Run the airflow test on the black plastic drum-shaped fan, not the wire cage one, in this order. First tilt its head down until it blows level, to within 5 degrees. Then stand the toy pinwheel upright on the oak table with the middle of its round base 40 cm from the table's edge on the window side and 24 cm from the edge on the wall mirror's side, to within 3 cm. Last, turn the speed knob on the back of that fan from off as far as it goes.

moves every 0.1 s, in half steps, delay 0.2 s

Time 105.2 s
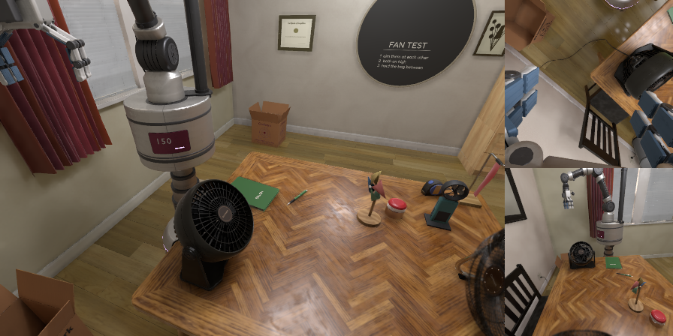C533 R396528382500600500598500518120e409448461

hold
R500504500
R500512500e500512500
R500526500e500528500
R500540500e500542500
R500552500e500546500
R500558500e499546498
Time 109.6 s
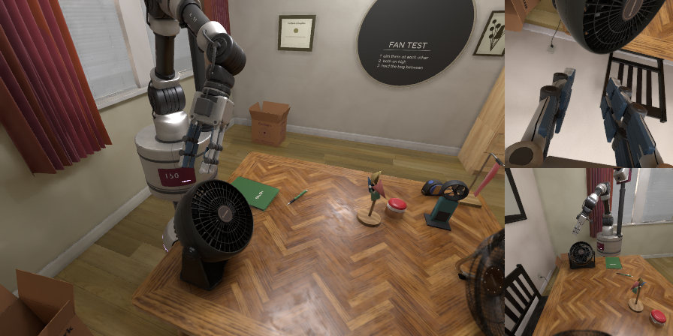C533 R468574375472583452591506458044e440491464

R594546485474524504500
R575554485476522503500
R542554487480518504500
R518544490486512502500
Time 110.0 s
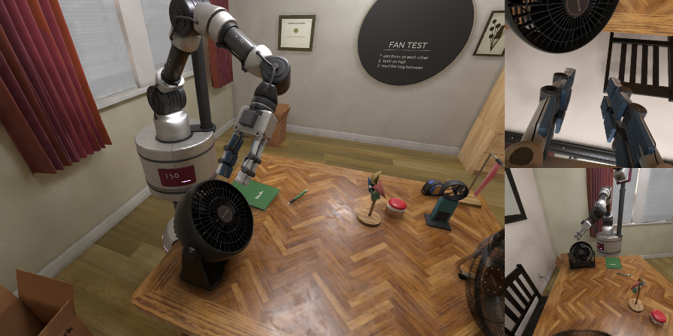C533 R492581372459571443581499441044e460503457

R501524496
R497508499
R500502500500500500500
hold
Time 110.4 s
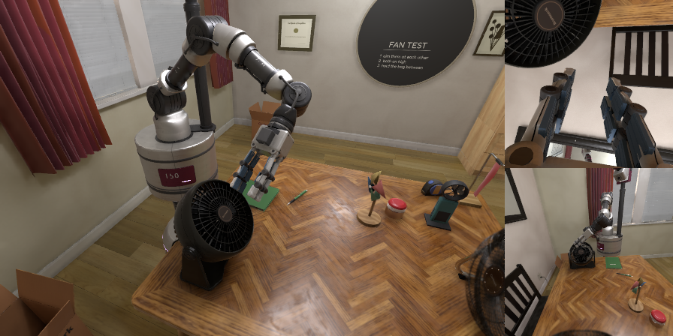C533 R497589370452564440574494434044e469513453

hold
R498518501503496495460
R498538501507492489460
R496564501513488481460
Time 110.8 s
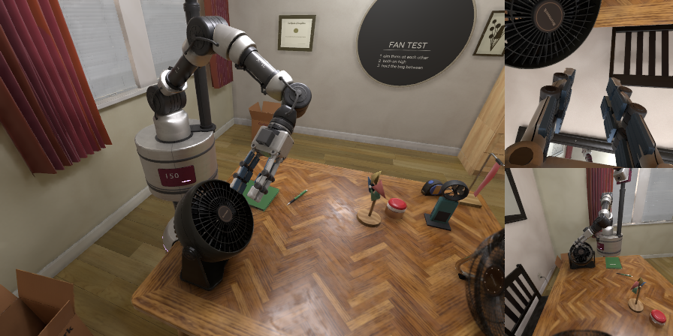C533 R497589370451564440574494433044e469514453

R496578501516486476461
R494592502518484471500
R494596502518482469500
R495596504520482469500
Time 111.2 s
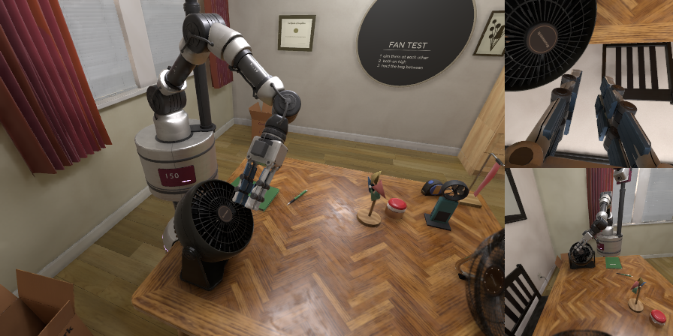C533 R497600370463572442578490438023e466512452

R495590504518482471500
R495574504514486477500
R493558504510490484500
R489538505506494492500
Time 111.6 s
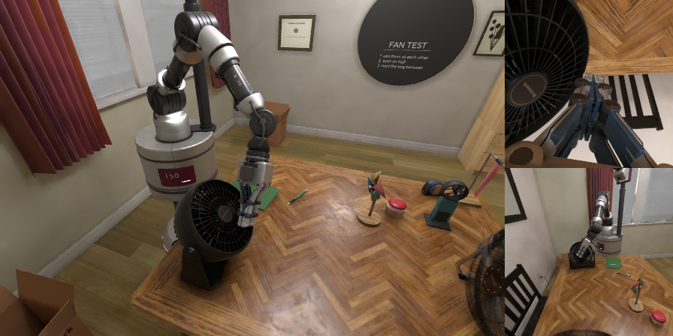C533 R496619370485584448582481446000e462511447

R487530506505498496500
R489526504503500503500
R494528502505500511500
R498534501506500519500
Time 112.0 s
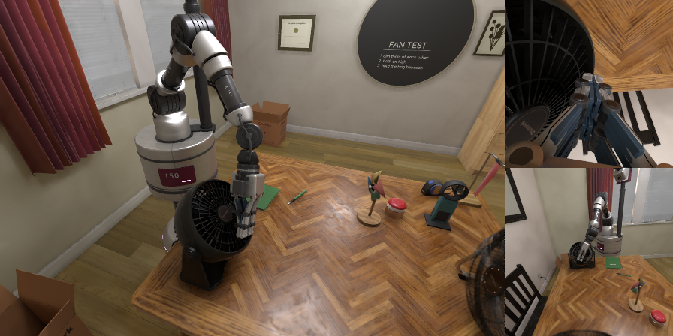C533 R494628371494588452583478449000e460512444

R495546504510500524500
R494550506511500528500
R490550507511500528500
R487548510511500528500
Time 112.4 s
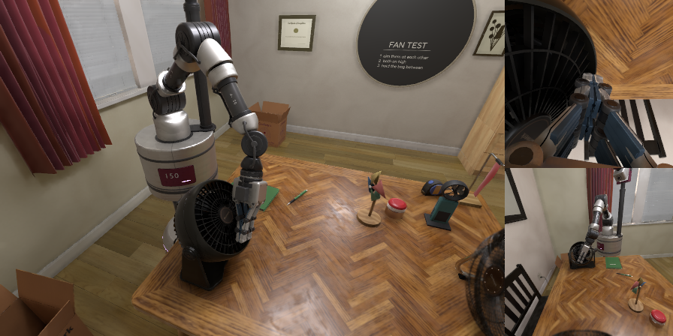C533 R494633372485588455585488448000e464518442

R483546514511500528500
R483546518511500528500
R481546521511500528500
R482544524510500526500
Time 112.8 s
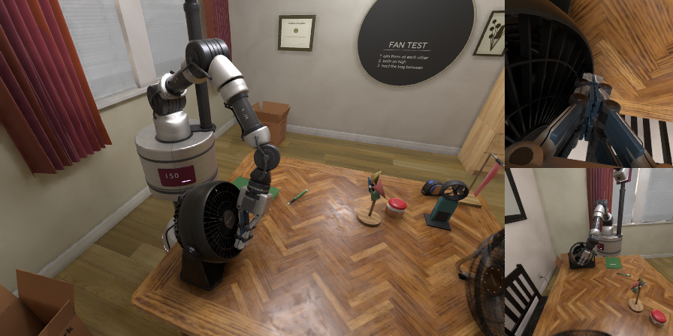C533 R492641373469587462585507448000e470528439

R486540528509500522500
R487536527509500516500
R493532523507502510500
R491518511504502507500
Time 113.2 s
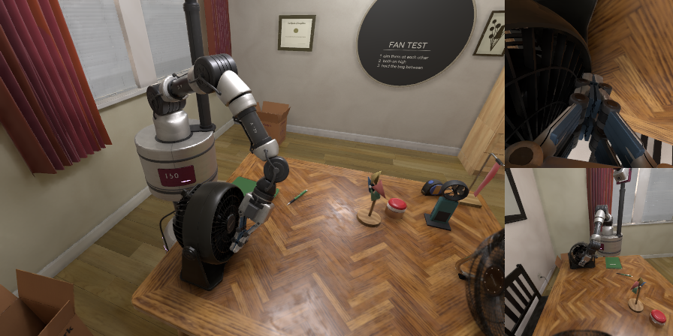C533 R489646375455583466583524449000e475538437

hold
hold
hold
hold
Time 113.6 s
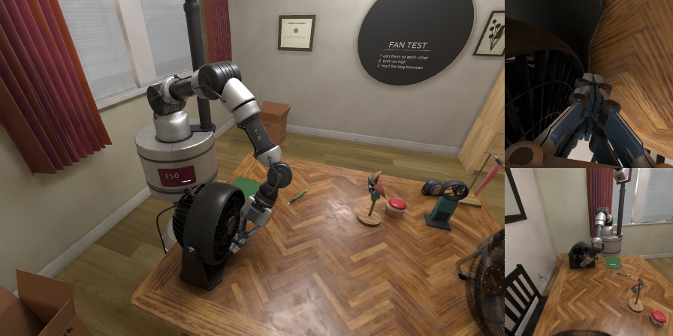C533 R488651378450581469581531450000e477541437

hold
hold
hold
hold
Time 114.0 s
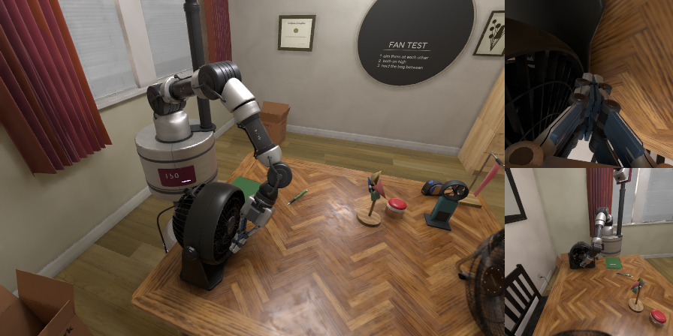C533 R488651378450581469581531450000e477541437

hold
hold
hold
hold
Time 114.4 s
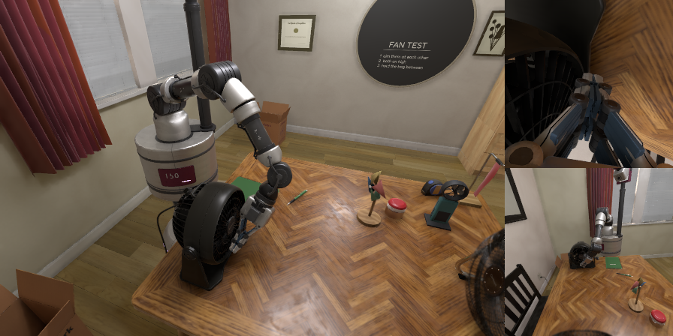C533 R488651378450581469581531450000e477541437

hold
hold
hold
hold
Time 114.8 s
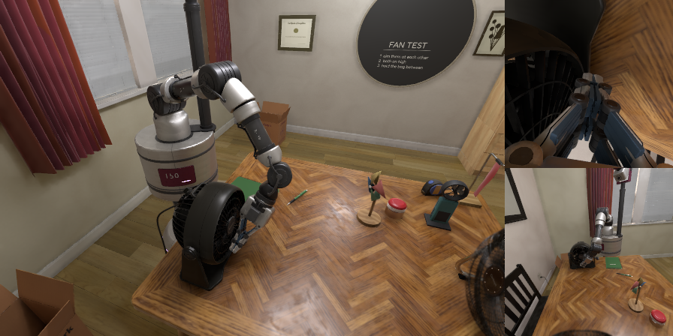C533 R488651378450581469581531450000e477541437

hold
hold
R509490501
R526476502500498500500
R550464512496490501500
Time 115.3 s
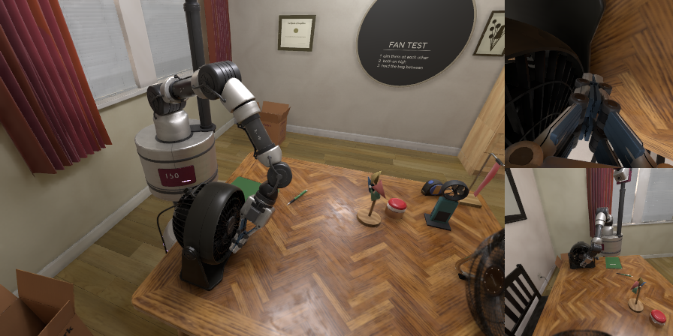C533 R488651378450581469581531450000e477541437

R566464523492482502540
R577476539489474505540
R581490546485468507540
R583498550485464505540
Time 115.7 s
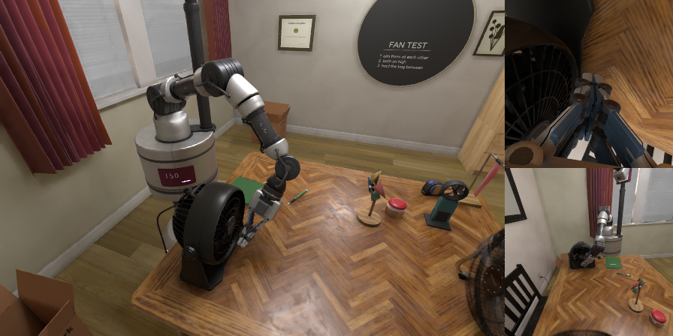C533 R496645380451580464584530454000e479540442

R584500549484464503533
R585500551484464501500
R590500554485462498500
R591502555484462497500
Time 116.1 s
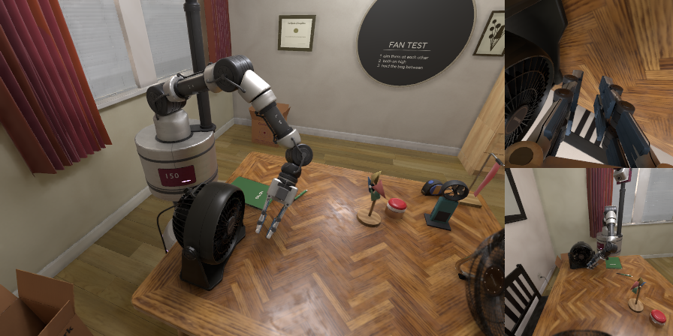C533 R512644389459574446591529471028e487539453

R590502554486462496500
R591504555486464494500
R595502556487464492500
R598502559486464490500
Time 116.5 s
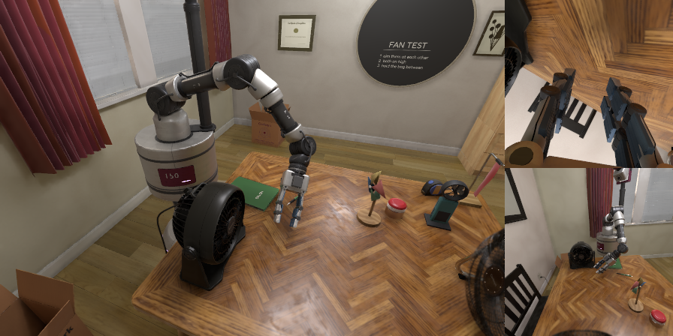C533 R527644398473568432596527489044e493541464

R601502561488462489500
R601504563490462487500
R601502563490464487500
R603504562491466484500
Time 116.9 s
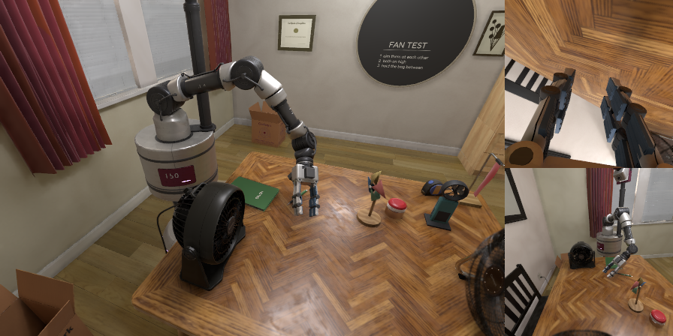C533 R549645411498561421597521514044e497544474

R603504560491466484500
R603504560492466482500
R601504561494468481500
R598504558496470480500
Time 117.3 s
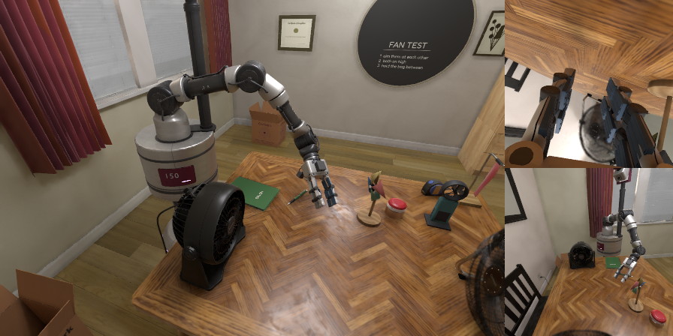C533 R566645422520556419594514532044e500549482

R591502549496474480500
R570502535497480484500
R551502522496486489500
R526500509498492492500
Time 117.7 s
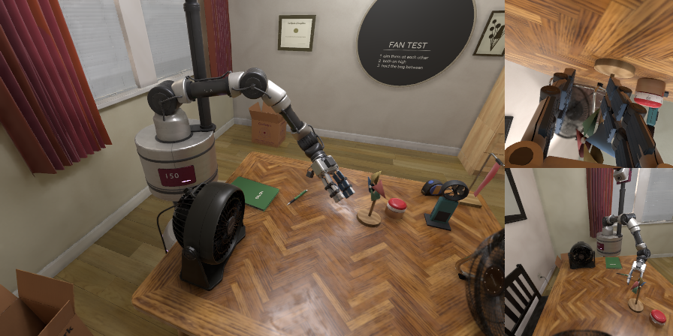C533 R586646433542548424586505551044e502557488

hold
hold
R499500498
hold
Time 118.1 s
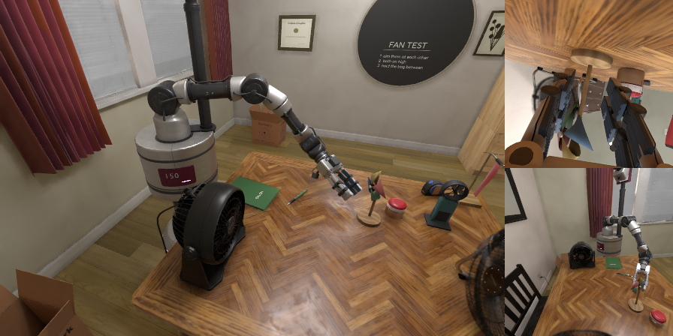C533 R595646438552543427582500558044e503561489

R508502491
R518506476
R531514459
R542520445
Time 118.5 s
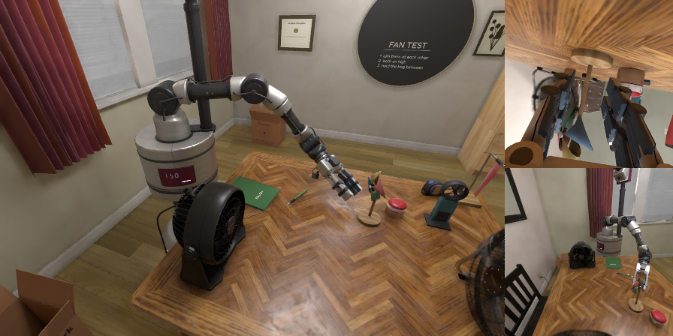C533 R595646437552543427581500558044e503561488

R545520442500500500482
R538516448
R530512461
R524508469
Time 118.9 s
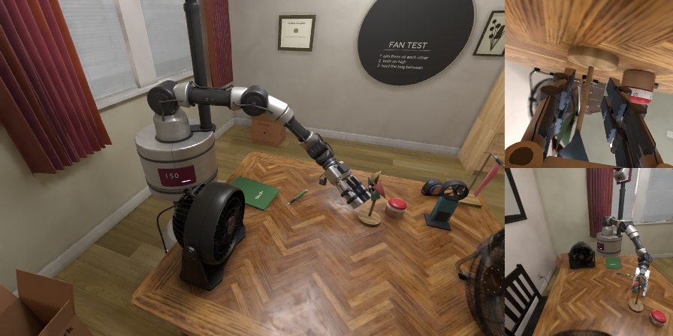C533 R601649429552544426582500558044e503573483

R516508478
R508504487
hold
hold
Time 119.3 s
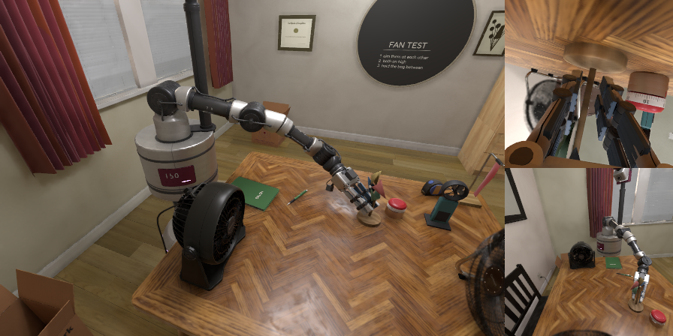C533 R607651421552544426582500558026e501587480

R501502502500500500474
hold
hold
hold
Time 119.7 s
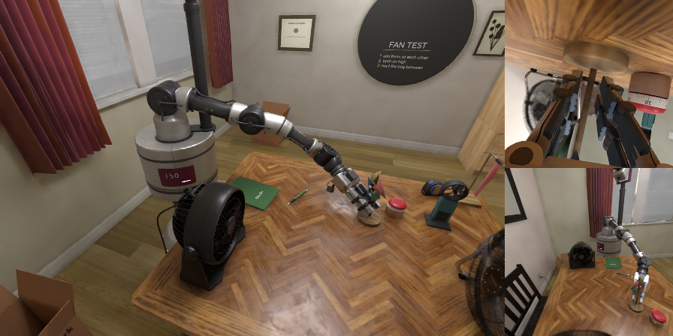C533 R607651420552544427582500558025e500589480

hold
hold
hold
hold
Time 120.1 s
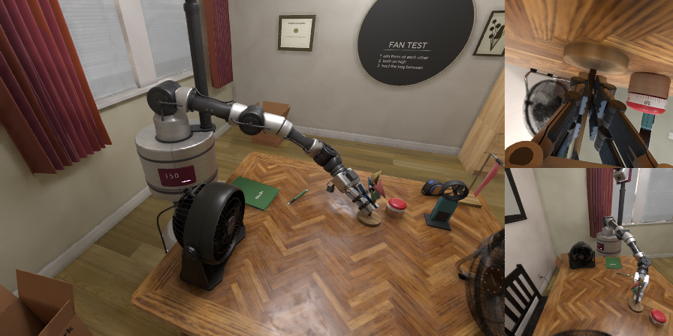C533 R607652421552544427582500558009e500589480

R499490498
R494472495
R492456494
R490452495
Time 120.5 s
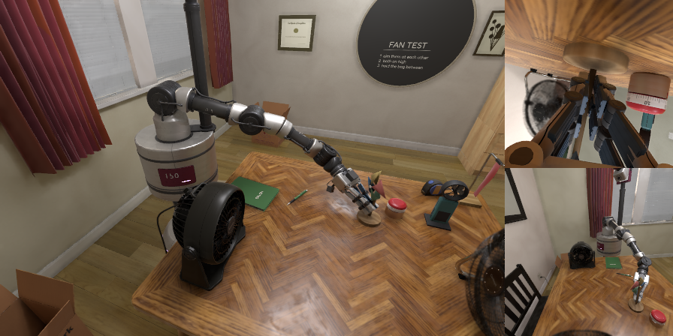C533 R607651421552544427582500558008e500589480

R492466496
R497482497
hold
hold
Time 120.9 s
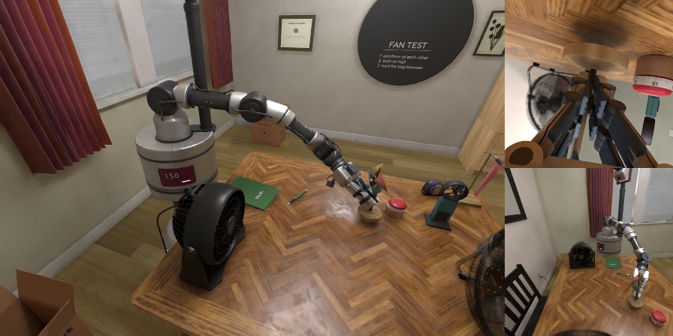C533 R606644420552544427581500558008e502575479

R484498488500504500500
R464498473500508500500
R440496454500514500500
R421496441500518500500
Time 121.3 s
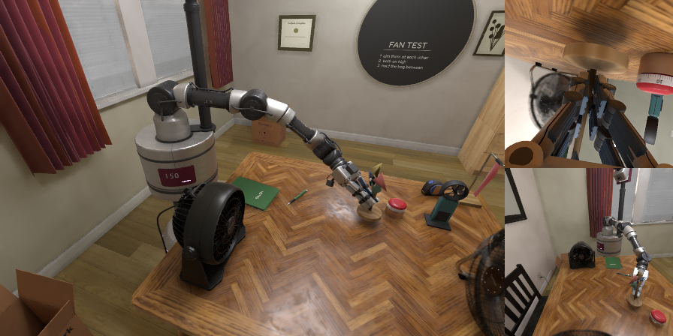C533 R605643419551544426582500557008e502573479

R408494434500522500500
R405494431500524500500
R403496430501524502500
R402496428501524502500
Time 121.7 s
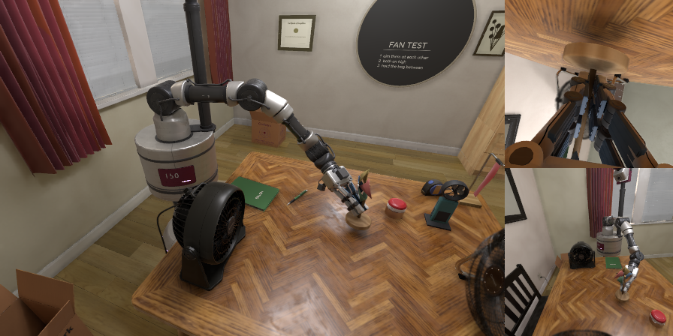C533 R588642407542544420589499546008e501562474

R402496428500526500500
R402494428500526500500
R405496429500524500500
R403494430500524500500
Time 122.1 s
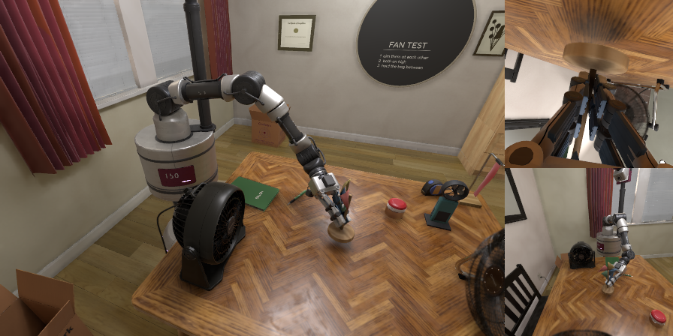C533 R569641393529544415595499531008e498554467

R403496430498524501500
R405496431498524501500
R405496429500524500500
R405496431500524500500
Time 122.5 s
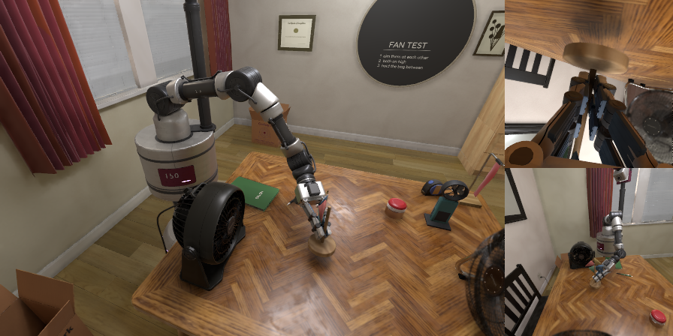C533 R553640381517544412598500518008e494549459

R411514438501522502500
R427536447500518500500
R452552467500512500500
R478550484
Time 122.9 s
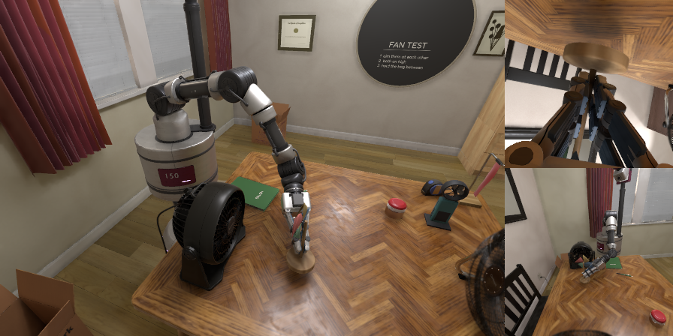C533 R533641367501544410600500501008e489548451

R495540497
R500528500
R500514500500500500500
R501506502500500500524
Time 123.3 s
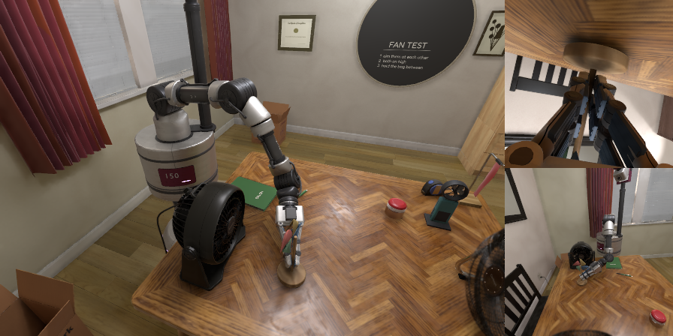C533 R528650363498544410600500497008e489556447

hold
hold
hold
hold
